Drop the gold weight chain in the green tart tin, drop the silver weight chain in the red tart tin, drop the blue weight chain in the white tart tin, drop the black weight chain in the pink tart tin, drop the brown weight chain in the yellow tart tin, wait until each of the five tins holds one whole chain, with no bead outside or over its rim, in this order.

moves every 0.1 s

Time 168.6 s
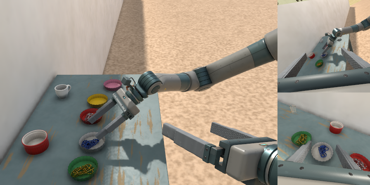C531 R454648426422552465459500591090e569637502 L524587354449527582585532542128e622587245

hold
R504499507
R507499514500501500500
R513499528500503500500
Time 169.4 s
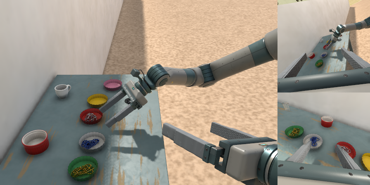C531 R463648445421553471466501594090e577639514 L524587354449527582585532542128e622587245

R526501558500506499500
R526500559500507499500
R526500558501507499500e531494539
R526500558501507499500
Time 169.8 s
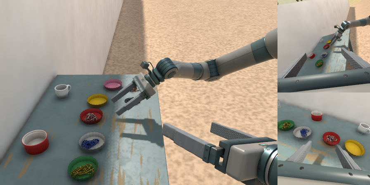C531 R472648465419554477473501596090e589638528 L524587354449527582585532542128e622587245

R526500559501507499500
R526502558500507498500
R525504558500507499500
R524509554500506499500
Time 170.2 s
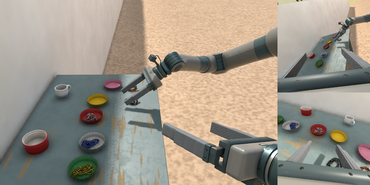C531 R480649485418555484481501598090e601635541 L524587354449527582585532542128e622587245

R522514549501506499500
R517514538501505499500e525492520
R512511526
R507507514
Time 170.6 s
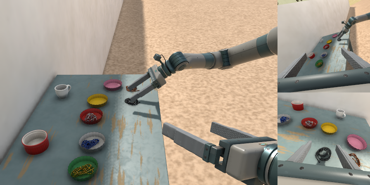C531 R486654497418556488486500599090e611632549 L524587354449527582585533542128e622587245

R503503506
hold
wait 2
R501503500
R501509500
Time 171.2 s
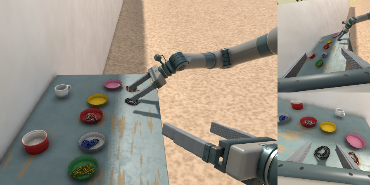C531 R486654498418556489486500599090e612632550 L524587354449527582585532542128e622587245

R501517499
R500521499
R500520500
R501515500
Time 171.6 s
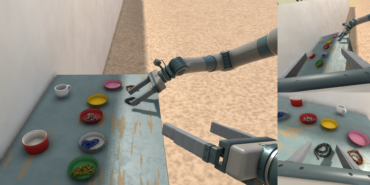C531 R486661498418556489486500599090e614635548 L524587354449527581585532542128e622587245

R501508500
hold
hold
hold
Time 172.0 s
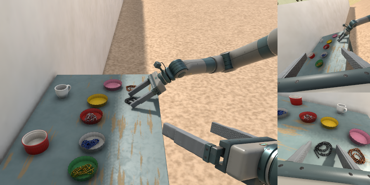C531 R486663497418556489486500599090e614636547 L524587354449527581585533542128e622587245

R501501500500500499460
R501501500500500499460
R501501500500500499460
R500501500500500500490
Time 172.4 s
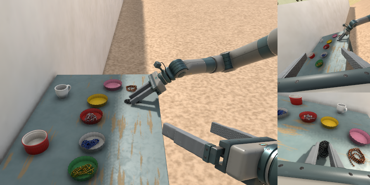C531 R486663497418556489486500599033e614636548 L524587354449527582585532542128e622587245

R500501501500500500490
R500501500500500500490
R500501500500500500490
R500501500500500500490
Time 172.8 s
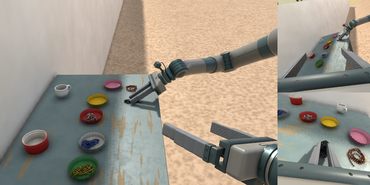C531 R486663497418556489486500599022e614636547 L524587354449527581585532542128e622587245

R500501501500500500490
R500501501500500500490
R501501501500500500490
R501501500500500500491
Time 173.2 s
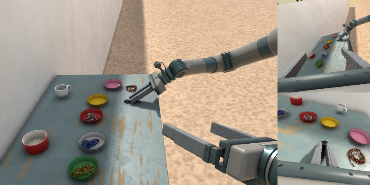C531 R486663497418556489486500599015e614636548 L524587354449527581585532542128e622587245

R501502501500500500493
R501502501500500499493
R501502501500500499493
hold
R501502501500501500493
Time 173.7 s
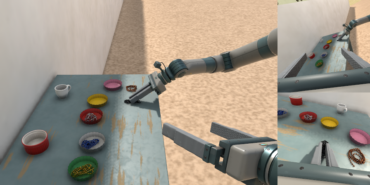C531 R486663497418556488486500599014e614636548 L524587354449527582585532542128e622587245

R501502501500501500493
R501502500500500500494
hold
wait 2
R501496501
